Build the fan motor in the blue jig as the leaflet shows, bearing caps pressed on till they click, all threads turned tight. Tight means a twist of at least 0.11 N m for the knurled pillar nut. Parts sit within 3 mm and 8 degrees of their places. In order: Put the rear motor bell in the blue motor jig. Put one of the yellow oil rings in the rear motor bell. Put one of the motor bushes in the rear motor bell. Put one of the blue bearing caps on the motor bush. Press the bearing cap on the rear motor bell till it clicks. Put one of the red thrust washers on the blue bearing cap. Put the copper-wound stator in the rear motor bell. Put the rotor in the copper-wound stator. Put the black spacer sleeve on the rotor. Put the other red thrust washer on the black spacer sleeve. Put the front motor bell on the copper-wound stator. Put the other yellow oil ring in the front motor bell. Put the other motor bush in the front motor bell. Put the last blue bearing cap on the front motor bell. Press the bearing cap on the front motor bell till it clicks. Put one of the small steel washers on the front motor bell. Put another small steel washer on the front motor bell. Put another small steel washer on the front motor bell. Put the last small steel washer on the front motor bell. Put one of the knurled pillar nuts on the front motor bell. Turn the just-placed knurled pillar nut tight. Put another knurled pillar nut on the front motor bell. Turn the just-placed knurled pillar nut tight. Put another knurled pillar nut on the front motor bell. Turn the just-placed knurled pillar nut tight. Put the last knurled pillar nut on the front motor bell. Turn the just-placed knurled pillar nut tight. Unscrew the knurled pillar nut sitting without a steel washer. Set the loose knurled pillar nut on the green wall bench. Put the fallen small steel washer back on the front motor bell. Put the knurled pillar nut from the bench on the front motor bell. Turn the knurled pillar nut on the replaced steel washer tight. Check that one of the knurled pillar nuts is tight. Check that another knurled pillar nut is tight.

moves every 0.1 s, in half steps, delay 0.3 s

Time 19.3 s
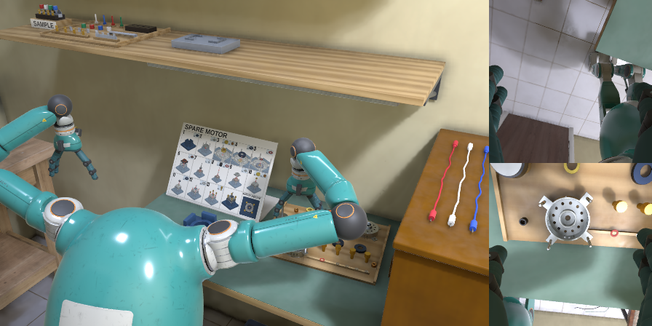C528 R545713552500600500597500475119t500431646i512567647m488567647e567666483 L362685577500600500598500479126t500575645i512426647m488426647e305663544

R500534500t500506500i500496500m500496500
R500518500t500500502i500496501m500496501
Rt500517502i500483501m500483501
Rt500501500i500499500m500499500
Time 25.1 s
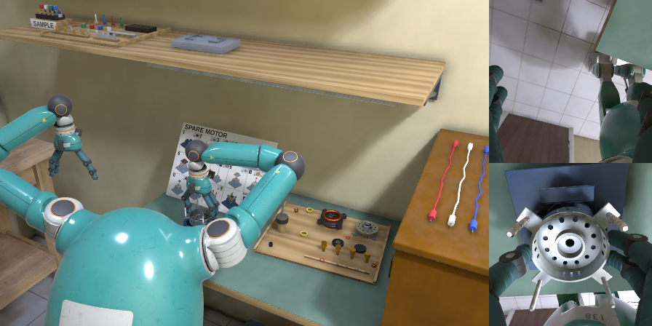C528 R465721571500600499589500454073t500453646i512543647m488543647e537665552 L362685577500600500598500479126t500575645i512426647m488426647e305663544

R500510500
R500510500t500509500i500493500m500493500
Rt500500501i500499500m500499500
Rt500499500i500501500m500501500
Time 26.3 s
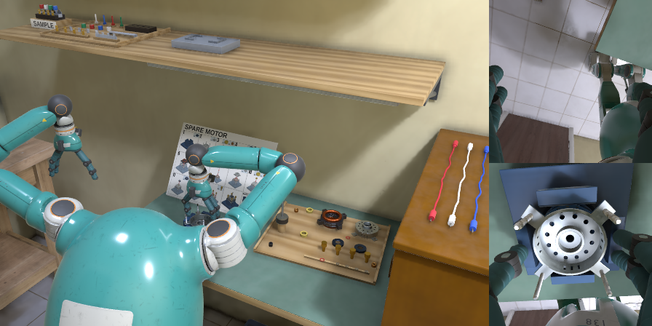C528 R465724571500600499589500454087t500447646i512551647m488551647e537667553 L362685577500600500598500479126t500575645i512426647m488426647e305663544

hold
R506478500t500510500i500493500m500493500
R516454500500502500500t500514500i500489500m500489500
R537440499500506500500i500489500m500489500
R562438501499510499500i500489499m500489499
R585440502499514499500i500488500m500488500e553474437
R598444502499516499500t500506500i500488500m500488500
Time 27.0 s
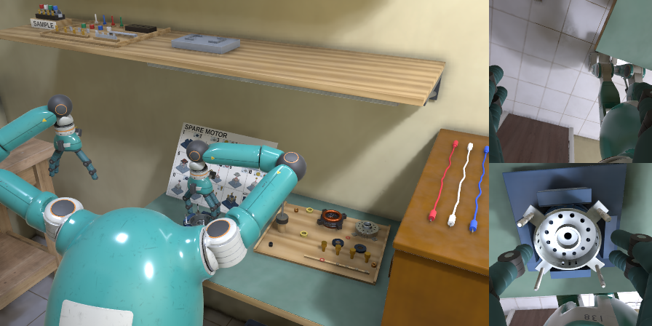C528 R469716571500600500588500452066t500459646i512542647m488542647e540663549 L362685577500600500598500479126t500575645i512426647m488426647e305663544

R606450502500518500500t500511499i500495500m500495500
R609458502499520499500t500505500i500495500m500495500
R613464504499520499500t500506500
R613470504499520499500t500504499i500496499m500496499
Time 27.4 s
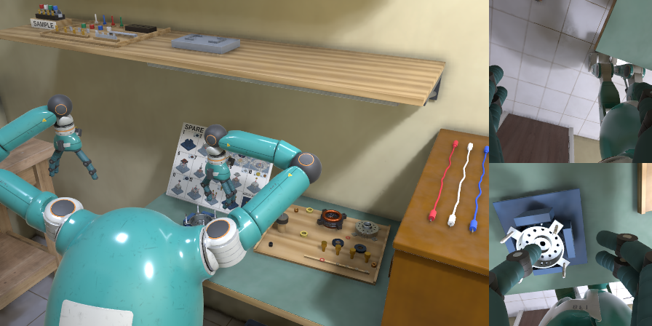C528 R489704571500600499581499442047t500466646i512530647m488530647e552660535 L362685577500600500598500479126t500575645i512426647m488426647e305663544

R615478503499520499500t500503500i500499500m500499500
R615488503500520497500t500501500e526504439
R617498503500520497500
R617508503499520499500
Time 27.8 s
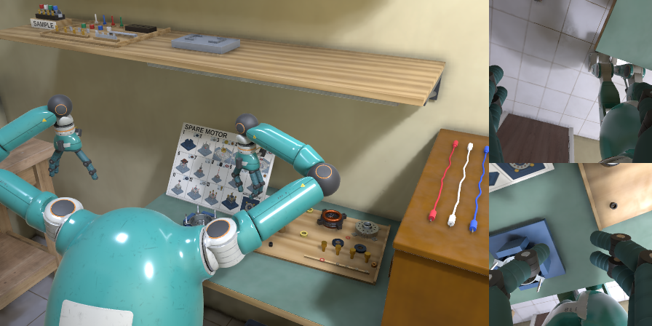C528 R510698572500600499573499431038t500472645i512527646m488527646e560661520 L362685577500600500598500479126t500575645i512426647m488426647e305663544

R612528503499518499500
R603548505500518497500
R581570503500514497500
R559586501499510499500
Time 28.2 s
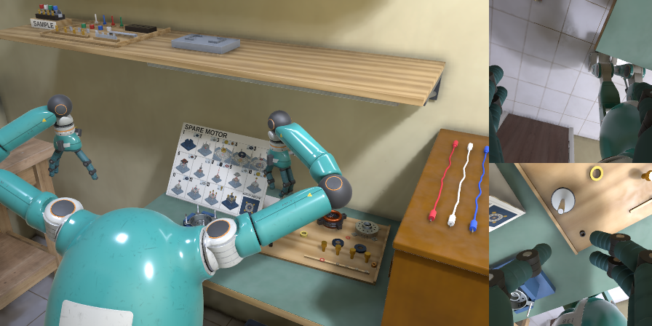C528 R539699573501600498560498420039t500472646i512527647m488527647e565664509 L362685577500600500598500479126t500575645i512426647m488426647e305663544

R535584501
R515572502501502499500
R503558500
R500550500
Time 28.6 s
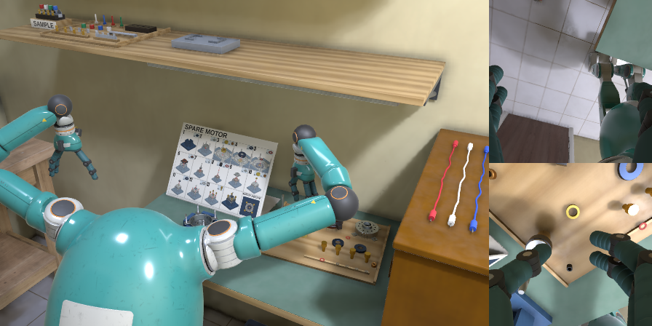C528 R552714573501600497554497416039t500472646i512527647m488527647e567668504 L362685577500600500598500479126t500575645i512426647m488426647e305663544

R500548500
R499548501
R500544500e500500503
R500538500
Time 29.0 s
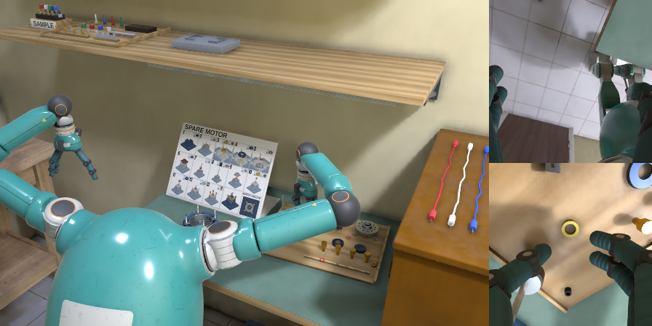C528 R553728574501600498554497416039t500472646i512527647m488527647e568670503 L362685577500600500598500479126t500575645i512426647m488426647e305663544

R500522500
hold
hold
hold
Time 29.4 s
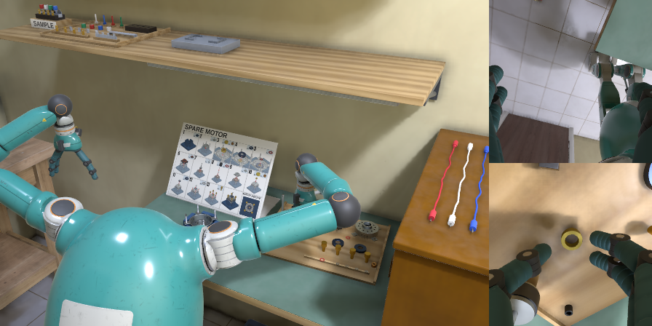C528 R553735574501600498554497416039t500472646i512527647m488527647e568671503 L362685577500600500598500479126t500575645i512426647m488426647e305663544

R500502500
R500506500
R499510499
R499510499
R500512500
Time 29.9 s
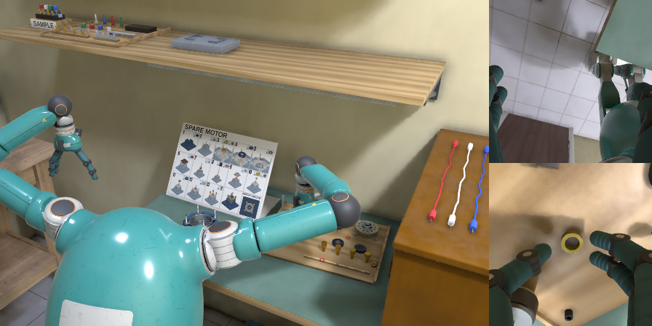C528 R553736574501600498554497416039t500472646i512527647m488527647e568671503 L362685577500600500598500479126t500575645i512426647m488426647e305663544

R501512501
R500510500
R500510500
R500512500
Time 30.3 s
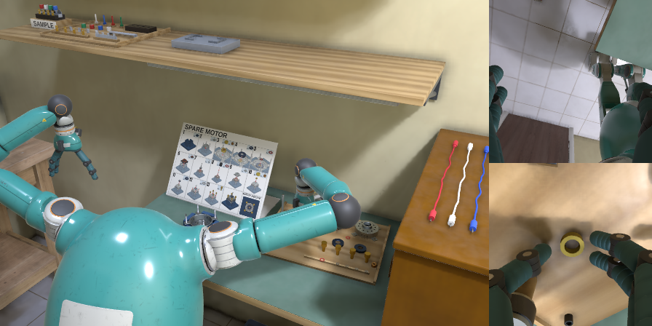C528 R553739574501600498554497416039t500472646i512527647m488527647e568671503 L362685577500600500598500479126t500575645i512426647m488426647e305663544

R500512500
R501500499
hold
hold
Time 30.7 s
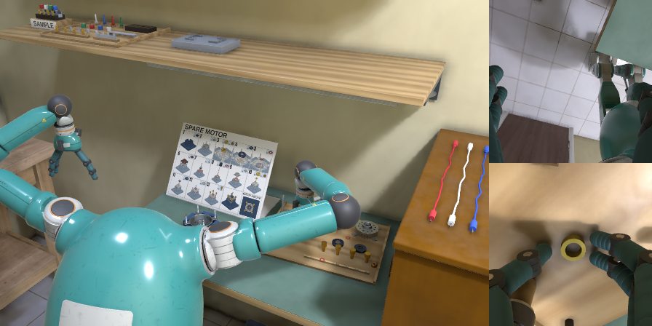C528 R552740574501600499554498416037t500473645i512527647m488527647e568672503 L362685577500600500598500479126t500575645i512426647m488426647e305663544

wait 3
Rt500508500i500492500m500492500
Rt500512500i500488500m500488500
R500500500t500512500i500488500m500488500
Rt500503499i500497499m500497499
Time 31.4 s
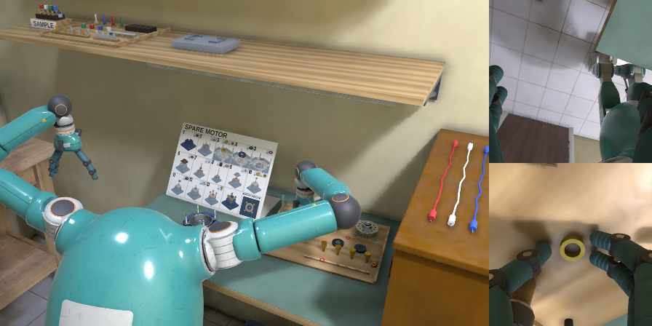C528 R553740573501600498554498416038t500472646i512527647m488527647e568672503 L362685577500600500598500479126t500575645i512426647m488426647e305663544

Rt500505497i500496498m500496498
Rt500509496i500494497m500494497
Ri500494498m500494498
Rt500507498
